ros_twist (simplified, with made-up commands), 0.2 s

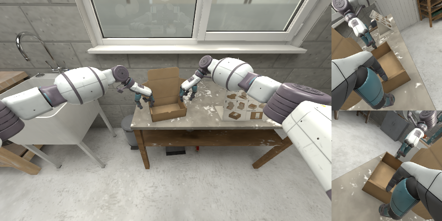R 877 -147 866, 0 0 -100, -24 97 0, 26, tips 21 26 153, 22 90 155, 9 55 93. L 804 129 865, -1 0 -100, -25 97 0, 26, tips 21 -26 154, 22 -90 155, 8 -54 93. Base. Head 0 43. Camera 230 0 1359, 73 0 -68, 0 -100 0

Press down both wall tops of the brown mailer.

right_twist: {linear: {x: 0.001, y: -0.003, z: -0.050}, angular: {x: 0.00, y: 0.00, z: 0.00}}
right_gripper: {position: 0.026}
right_thumb: {thumb_x: 0.000, thumb_y: 0.000, thumb_z: 0.000}
right_index: {index_x: 0.000, index_y: 0.000, index_z: 0.000}
right_middle: {middle_x: 0.000, middle_y: 0.000, middle_z: 0.000}
left_twist: {linear: {x: -0.001, y: -0.001, z: -0.010}, angular: {x: -0.01, y: -0.01, z: -0.02}}
left_gripper: {position: 0.026}
left_thumb: {thumb_x: 0.000, thumb_y: 0.000, thumb_z: 0.000}
left_index: {index_x: 0.000, index_y: 0.000, index_z: 0.000}
left_middle: {middle_x: 0.000, middle_y: 0.000, middle_z: 0.000}
cmd_vel: {linear: {x: 0.000, y: 0.000}, angular: {z: 0.00}}
head: {pan: 0.00, tilt: 0.00}
